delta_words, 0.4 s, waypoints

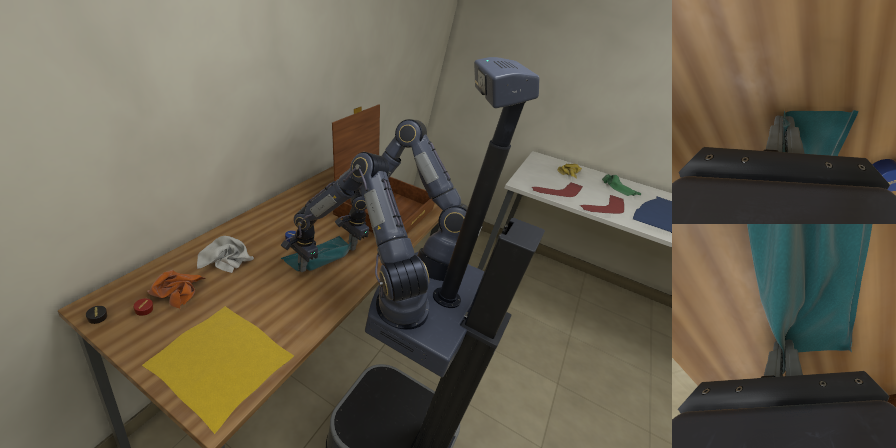R 173 985 1340, 0 100 0, -64 0 76, 4. L -22 986 1180, 0 100 0, -64 0 76, 3. Base. Camera 1006, 6 55 83, 99 -11 0

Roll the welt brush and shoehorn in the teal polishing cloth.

R right 1 up 18 tipaway 0 close 1 L right 2 up 19 near 2 tipaway 0 close 3 B500500500
